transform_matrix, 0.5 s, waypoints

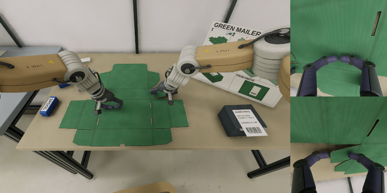R 548 -180 807, 44 9 -90, 10 99 14, 43, tips 0 -30 130, 0 30 131. L 504 61 804, 13 -27 -95, 21 95 -24, 4, tips 0 10 129, 0 -11 130. Base. Head -10 49. Camera 99 -14 1334, 64 -12 -76, -18 -98 0
right matrix: -0.895 0.096 0.436 0.548 0.148 0.985 0.086 -0.180 -0.421 0.141 -0.896 0.807; gripper: 0.043; thumb: 0.000 -0.030 0.130; index: 0.000 0.030 0.131
left matrix: -0.969 0.210 0.131 0.504 0.169 0.947 -0.273 0.061 -0.182 -0.242 -0.953 0.804; gripper: 0.004; thumb: 0.000 0.010 0.129; index: 0.000 -0.011 0.130
base: 0.000 0.000 0.000
head: -0.179 0.855

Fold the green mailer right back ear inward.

right matrix: -0.892 0.061 0.448 0.553 0.143 0.978 0.150 -0.155 -0.429 0.198 -0.882 0.817; gripper: 0.044; thumb: 0.000 -0.030 0.131
left matrix: -0.969 0.215 0.121 0.502 0.171 0.940 -0.295 0.060 -0.177 -0.265 -0.948 0.792; gripper: 0.013; thumb: 0.000 0.018 0.135; index: 0.000 -0.011 0.131
